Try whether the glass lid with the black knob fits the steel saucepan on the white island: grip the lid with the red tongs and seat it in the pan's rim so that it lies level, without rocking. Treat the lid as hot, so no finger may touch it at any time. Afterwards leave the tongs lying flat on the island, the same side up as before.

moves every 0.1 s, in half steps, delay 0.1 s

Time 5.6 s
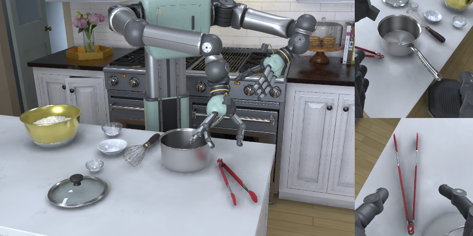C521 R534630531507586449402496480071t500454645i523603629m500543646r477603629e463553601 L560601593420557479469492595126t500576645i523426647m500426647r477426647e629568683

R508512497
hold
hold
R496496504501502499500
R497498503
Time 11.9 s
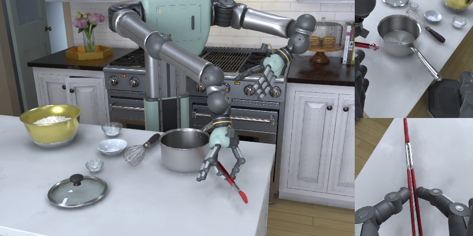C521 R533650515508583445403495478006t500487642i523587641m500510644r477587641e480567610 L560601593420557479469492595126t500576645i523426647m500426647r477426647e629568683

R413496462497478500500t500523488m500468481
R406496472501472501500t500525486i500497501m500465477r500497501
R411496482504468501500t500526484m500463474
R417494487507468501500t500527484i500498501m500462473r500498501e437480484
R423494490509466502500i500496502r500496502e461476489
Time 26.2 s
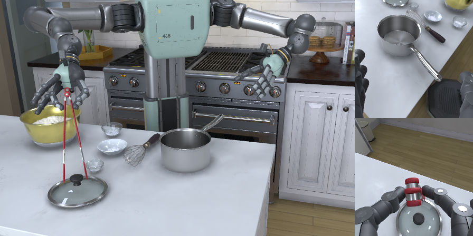C521 R421590516513554417401500484020t500480645i523588639m500518647r477588639e366544637 L559601593421557479469492595126t500576645i523426647m500426647r477426647e629568683

R502498504i500502499r500502499
hold
Ri500501499m500495499r500501499
Ri500501499r500501499
Rt500503499
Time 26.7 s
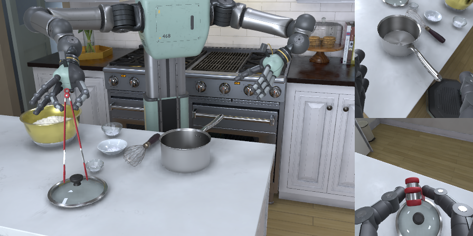C521 R421590516513554417401500484020t500480645i523592638m500518647r477592638e366544637 L559601593421557479469492595126t500576645i523426647m500426647r477426647e629568683

R500498503i500502499m500495498r500502499
R500500503i500502499r500502499
Rt500502499i500503498m500496498r500503498
Rm500496499
Ri500502498r500502498
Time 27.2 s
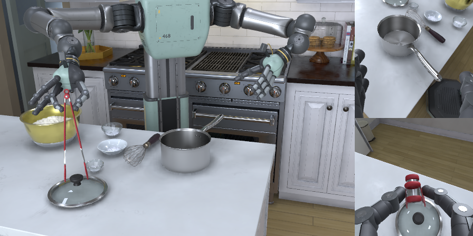C521 R421591516513554417401500484020t500480645i523594636m500518647r477594636e366544637 L559601593421557479469492595126t500576645i523426647m500426647r477426647e629568683

Ri500502499r500502499
Ri500502499r500502499
hold
Ri500501499r500501499
Ri500502498r500502498
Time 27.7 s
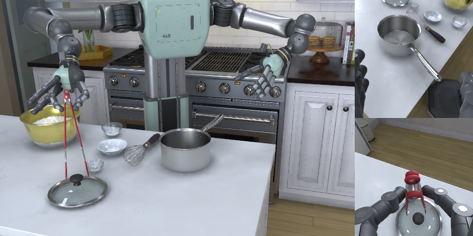C521 R421591516513554417401500484020t500480645i523598634m500518647r477598634e366544637 L559601593421557479469492595126t500576645i523426647m500426647r477426647e629568683

hold
hold
R500502503t500505498i500503498m500492497r500503498
R497508503t500507498i500499500m500489496r500499500
R495514503i500497502r500497502
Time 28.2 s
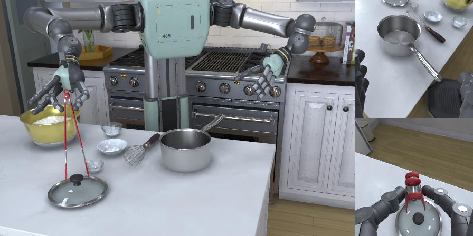C521 R421591516513554417401500484020t500480645i523597634m500518647r477597634e366544637 L559601593421557479469492595126t500576645i523426647m500426647r477426647e629568683

R495518503i500494504r500494504
R496516502i500493504r500493504
R496510502i500493504r500493504
Ri500493504r500493504
R500498503i500494504r500494504
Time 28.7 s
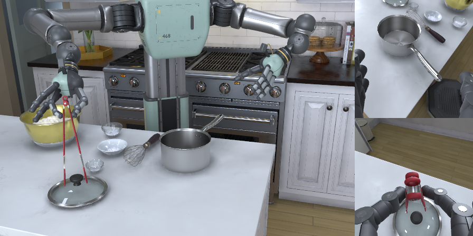C521 R419596516513554417401500484019t500481645i523589639m500517647r477589639e366546638 L559601593421557479469492595126t500576645i523426647m500426647r477426647e629568683

hold
Ri500494503r500494503
hold
hold
R499498513
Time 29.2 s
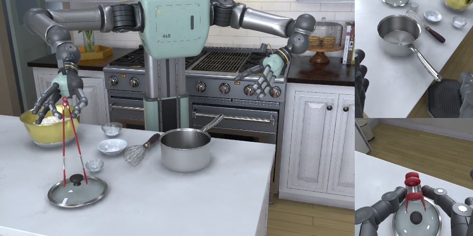C521 R419596516513554417401500484019t500481645i523581644m500517647r477581644e366546638 L559601593421557479469492595126t500576645i523426647m500426647r477426647e629568683

R498500523
R499502528
R499504531
R499510528
R498516523
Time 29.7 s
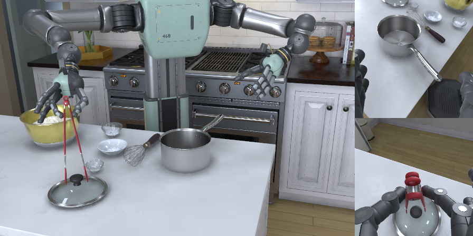C521 R418597521513554417401500484019t500481645i523580644m500517647r477580644e363547642 L559601593421557479469492595126t500576645i523426647m500426647r477426647e629568683

R501520514
R500518506
R499518504
hold
hold
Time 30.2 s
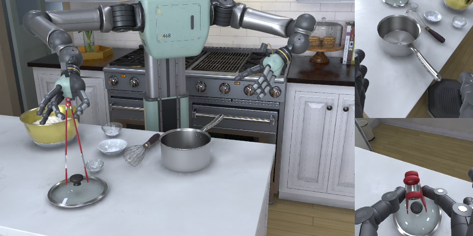C521 R419600524513553416401500485019t500481645i523580644m500517647r477580644e362549644 L560601594421557479469493595126t500576645i523426647m500426647r477426647e629568683

hold
R498520496t500505499i500501500m500492498r500501500
R501524490t500504499i500504498m500493498r500504498
R502532486t500503499i500507497m500495499r500507497
R502538483i500508495r500508495e517492472
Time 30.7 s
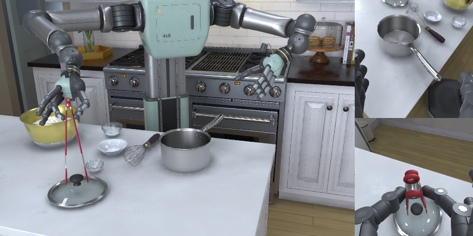C521 R419600522513553416401500485019t500481645i523581644m500518647r477581644e363548642 L560601594421557479469493595126t500576645i523426647m500426647r477426647e629568683

R502540483t500502500i500508495m500495499r500508495e517492472
R502536483i500507495r500507495e516496477
R501538484t500502500i500507496m500494499r500507496e516500477
R501532487i500506496m500494499r500506496e514500478
R497530497e509502487
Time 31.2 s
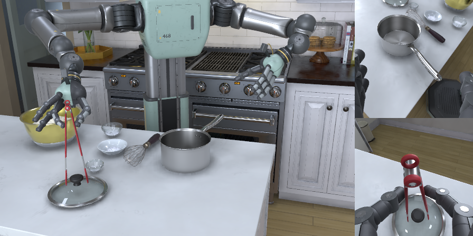C521 R420604517513552416401500485023t500480645i523593637m500520647r477593637e366547637 L560601593421557479469492595126t500576645i523426647m500426647r477426647e629568683

Ri500502498r500502498e507498490
R496524504i500502498m500494499r500502498
hold
R497520503t500506498i500502499m500490497r500502499
R496506504t500516494i500499501m500474490r500499501
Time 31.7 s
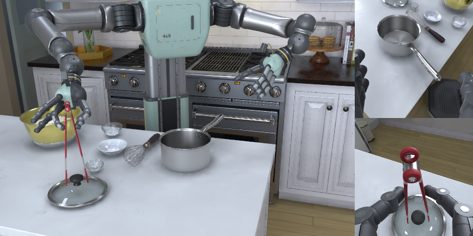C521 R421605516513552416401500485024t500479645i523597634m500521647r477597634e367547636 L560601594421557479469493595126t500576645i523426647m500426647r477426647e629568683

R496494504t500527487i500495504m500459478r500495504
R497492503t500534481i500494505m500450467r500494505
Rt500534481i500493505r500493505
Rt500532482i500493504m500454468r500493504
R502498504i500495503r500495503
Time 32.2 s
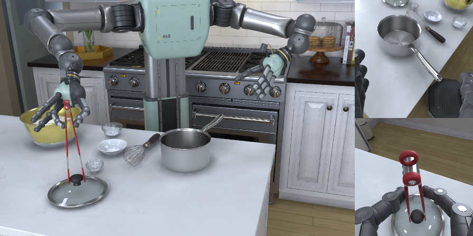C521 R420603516513554417401500484017t500482644i523593637m500517646r477593637e366546637 L559601593421557479469492595126t500576645i523426647m500426647r477426647e629568683

R500490503i500494504r500494504
R500478503i500493504r500493504
R501464501
R502456504i500497501r500497501
R502458504i500498501r500498501
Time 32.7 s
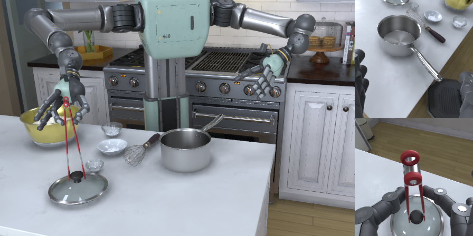C521 R420600516513555417401500484017t500482644i523582643m500517646r477582643e366546637 L559601593421557479469492595126t500576645i523426647m500426647r477426647e629568683

R502468504i500497501r500497501
R502482504
hold
R500496503
hold
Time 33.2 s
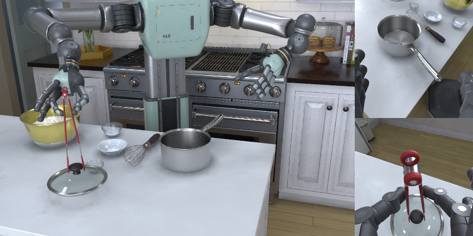C521 R420594516513554417401500484017t500482644i523578645m500517646r477578645e366545638 L559601593421557479469492595126t500576645i523426647m500426647r477426647e629568683

hold
hold
hold
hold
hold
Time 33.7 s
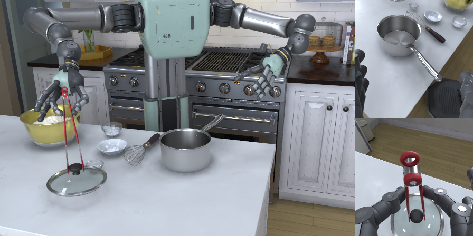C521 R420594516513554417401500484017t500482644i523578645m500517646r477578645e366545638 L559601593421557479469492595126t500576645i523426647m500426647r477426647e629568683

hold
hold
hold
hold
hold
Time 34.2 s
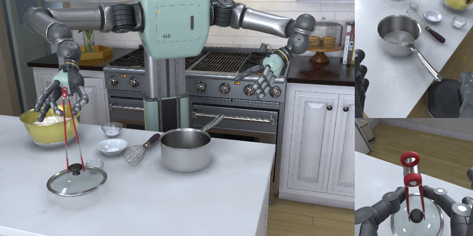C521 R420594516513554417401500484017t500482644i523578645m500517646r477578645e366545638 L559601593421557479469492595126t500576645i523426647m500426647r477426647e629568683

hold
hold
hold
hold
hold
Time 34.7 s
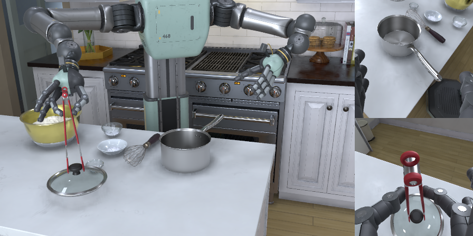C521 R420594516513554417401500484017t500482644i523578645m500517646r477578645e366545638 L559601593421557479469492595126t500576645i523426647m500426647r477426647e629568683

hold
hold
hold
hold
hold
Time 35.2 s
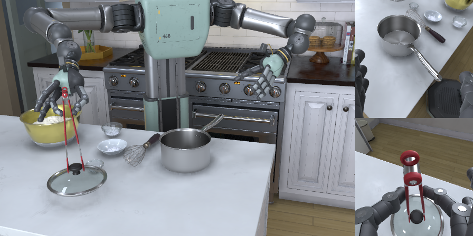C521 R420594516513554417401500484017t500482644i523578645m500517646r477578645e366545638 L559601593421557479469492595126t500576645i523426647m500426647r477426647e629568683

hold
hold
hold
hold
hold
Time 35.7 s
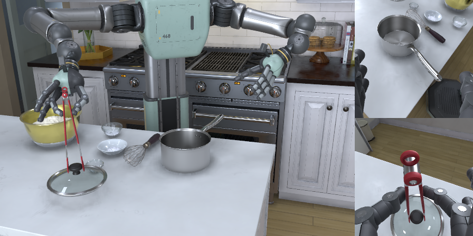C521 R420594516513554417401500484017t500482644i523578645m500517646r477578645e366545638 L559601593421557479469492595126t500576645i523426647m500426647r477426647e629568683

hold
hold
hold
hold
hold
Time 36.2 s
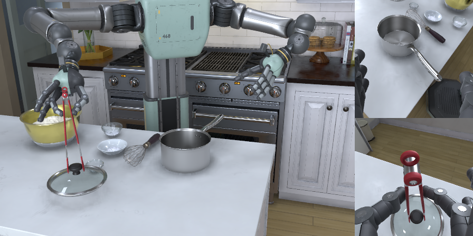C521 R420594516513554417401500484017t500482644i523578645m500517646r477578645e366545638 L559601593421557479469492595126t500576645i523426647m500426647r477426647e629568683

hold
hold
hold
hold
hold
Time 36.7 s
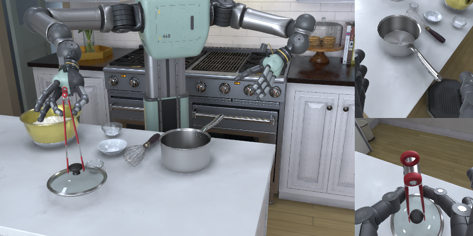C521 R420594516513554417401500484017t500482644i523578645m500517646r477578645e366545638 L559601593421557479469492595126t500576645i523426647m500426647r477426647e629568683

R509482508
R516466512500498500500
R525448517500496500500
R532438521500496500500
R541432526500496500500
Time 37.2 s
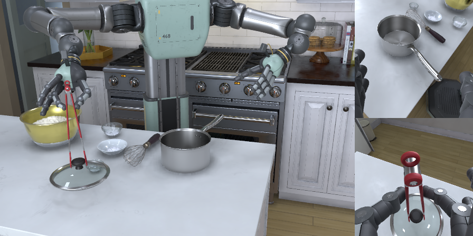C521 R423589518514554417401500483017t500482644i523578645m500517646r477578645e366543638 L559601593421557479469492595126t500576645i523426647m500426647r477426647e629568683

R548436530500494500500
R556444534500492500500
R563462538500492500500e515476484
R570478542500492500500e517478481
R577490545500490500500e519482479
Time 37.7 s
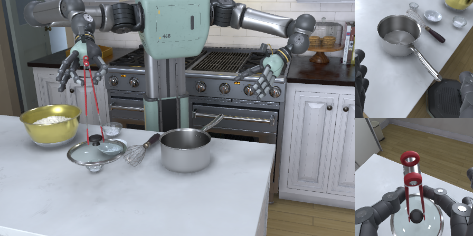C521 R437574525519554418403500477017t500482644i523578645m500517646r477578645e368538636 L559601593421557479469492595126t500576645i523426647m500426647r477426647e629568683

R580496548500488500500e520484478
R582496549500488500500e524478476
R578498548500490500500
R580496548500490500500
R580496548500490500500
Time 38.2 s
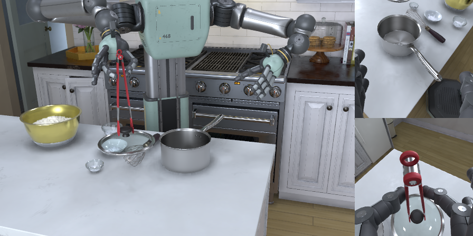C521 R459573538527554421405500468017t500482644i523578645m500517646r477578645e373533631 L559601593421557479469492595126t500576645i523426647m500426647r477426647e629568683

R579496547500490500500
R572496543500490500500
R566498540500490500500e537476474
R554498535500492500500e537476477
R547496531500494500500e532480480
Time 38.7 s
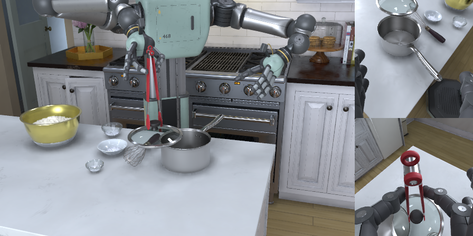C521 R479573549534555424409500459017t500482644i523578645m500517646r477578645e382527623 L560601593421557479469492595126t500576645i523426647m500426647r477426647e629568683

R540496528500494500500
R532496521
R525496517500496500500
R518496513
R506496508
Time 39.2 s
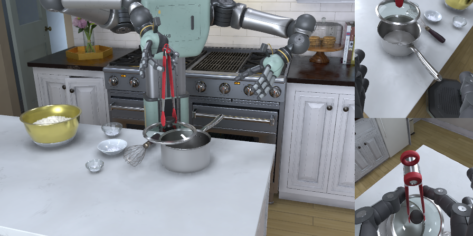C521 R490573555538555425411500455017t500482644i523578645m500517646r477578645e389523619 L560601593421557479469492595126t500576645i523426647m500426647r477426647e629568683

R500496506
hold
hold
hold
hold
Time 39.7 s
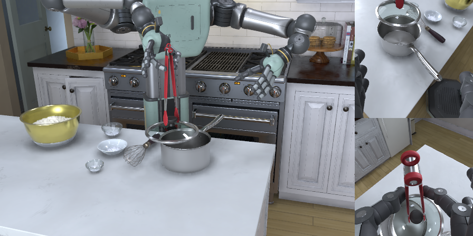C521 R491573556538555426411500454017t500482644i523578645m500517646r477578645e390523618 L560601593421557479469492595126t500576645i523426647m500426647r477426647e629568683

hold
R496498502
hold
hold
hold
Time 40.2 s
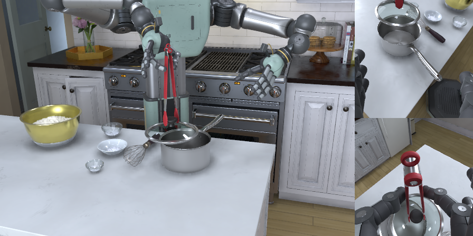C521 R491574556538555426411500454017t500482644i523578645m500517646r477578645e390523618 L560601593421557479469492595126t500576645i523426647m500426647r477426647e629568683

hold
hold
hold
hold
hold
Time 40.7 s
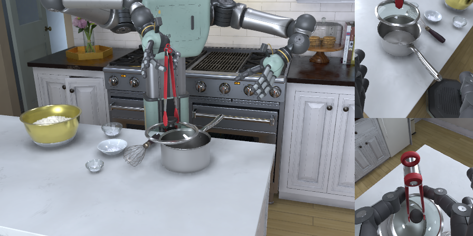C521 R491574556538555426411500454017t500482644i523578645m500517646r477578645e390523618 L560601593421557479469492595126t500576645i523426647m500426647r477426647e629568683

hold
hold
hold
hold
hold
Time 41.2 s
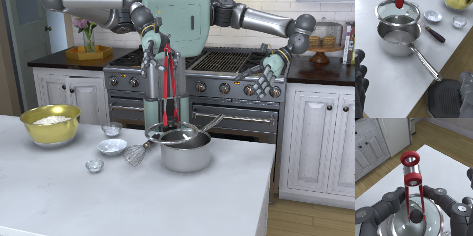C521 R491574556538555426411500454017t500482644i523578645m500517646r477578645e390523618 L560601593421557479469492595126t500576645i523426647m500426647r477426647e629568683

hold
hold
hold
Rt500531483i500499500m500454467r500499500
hold
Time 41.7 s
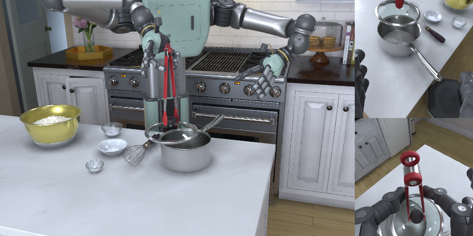C521 R491574556538555426411500454017t500482644i523578645m500517646r477578645e390523618 L560601593421557479469492595126t500576645i523426647m500426647r477426647e629568683

hold
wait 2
R500496503
R502496504
R505496507
R508498510
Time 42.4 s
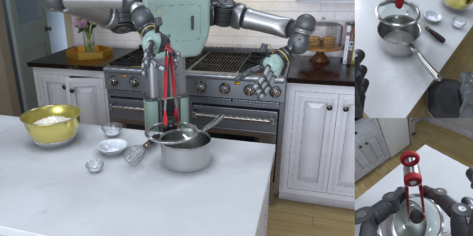C521 R491573556538555426411500454017t500482644i523577645m500517646r477577645e390523618 L560601593421557479469492595126t500576645i523426647m500426647r477426647e629568683

R509498511
R512500511
R513500512499500499500
R518500513
R519500515
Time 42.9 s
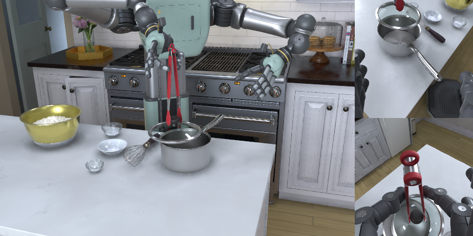C521 R494574558538555425411500454017t500482644i523577645m500517646r477577645e393522617 L560601593421557479469492595126t500576645i523426647m500426647r477426647e629568683

R521502516
R521504516
R516504515
R515504513
R512504511e522490493
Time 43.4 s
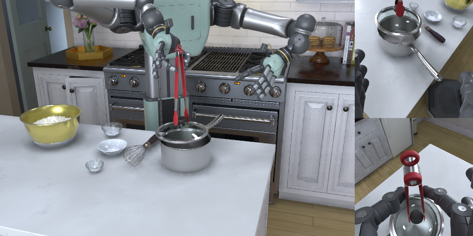C521 R500576561538554425411500454017t500482644i523577645m500517646r477577645e399520614 L560601593421557479469492595126t500576645i523426647m500426647r477426647e629568683

R509504511
R506506508
R505512507
R502514504
R499514504
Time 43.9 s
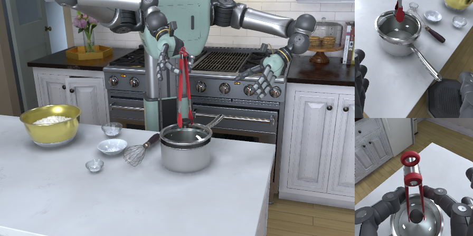C521 R502578562538554425411500454017t500482644i523577645m500517646r477577645e403519612 L560601593421557479469492595126t500576645i523426647m500426647r477426647e629568683

R499512504
R497512503
R497512503
R497512503
R499508504
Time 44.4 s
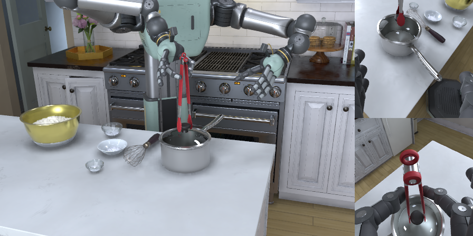C521 R503582562538554425411500454017t500482644i523577645m500517646r477577645e403521611 L560601593421557479469492595126t500576645i523426647m500426647r477426647e629568683

hold
hold
hold
R499500501t500529486m500456470
R497494503t500523490i500499501m500462478r500499501
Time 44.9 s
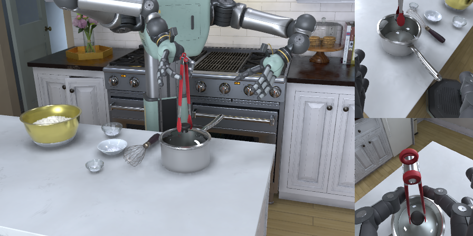C521 R503582563538554425411500455017t500482644i523577645m500517646r477577645e403522611 L560601593421557479469492595126t500576645i523426647m500426647r477426647e629568683

Rt500517493i500497501m500470484r500497501
Rt500512496m500478490
Rt500508498i500499501m500484494r500499501
Rt500507498i500501500m500487495r500501500
Rt500506499i500502499m500489496r500502499
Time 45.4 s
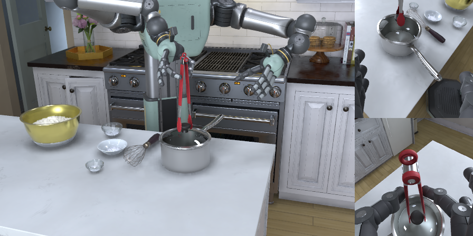C521 R503582563538554425411500454018t500481645i523575646m500517646r477575646e403521611 L560601593421557479469492595126t500576645i523426647m500426647r477426647e629568683

R499494501t500505499i500503499m500491497r500503499
R499486501i500506497m500493498r500506497
R497476503t500505499i500508496m500494498r500508496
R499470504t500504498i500508496m500494498r500508496
R500468503i500508496m500494498r500508496
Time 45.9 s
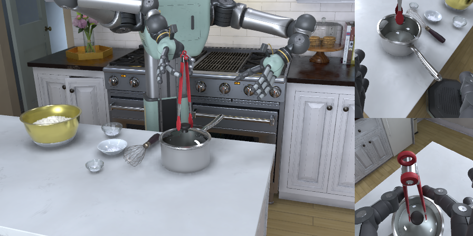C521 R502579562538554425411500454021t500479646i523581643m500518647r477581643e403520612 L560601593421557479469492595126t500576645i523426647m500426647r477426647e629568683

R500470503i500507496r500507496
R499474504t500505499i500506497r500506497
R497484503i500504497m500494498r500504497
Ri500503498r500503498
Rt500505499i500502498r500502498
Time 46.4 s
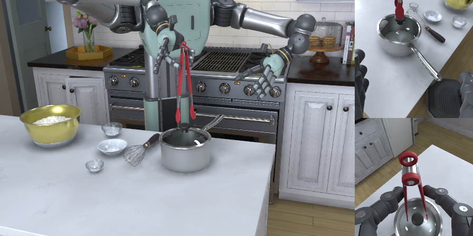C521 R503573563538554425411500454023t500478646i523591638m500519647r477591638e403517613 L560601593421557479469492595126t500576645i523426647m500426647r477426647e629568683

hold
R499496501t500506498m500491497
R498488496t500508498i500498501m500489497r500498501
R495480485i500496503r500496503
R489486461i500495503r500495503
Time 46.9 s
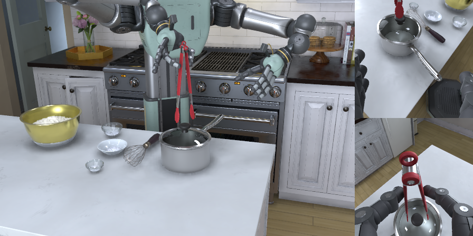C521 R502572562538554425411500454023t500479646i523593637m500519647r477593637e402517613 L560601593421557479469492595126t500576645i523426647m500426647r477426647e629568683

R485500436i500495503r500495503e484520499
R480516415t500506498i500495503r500495503e484528497
R476524404
R475526399
R476528401
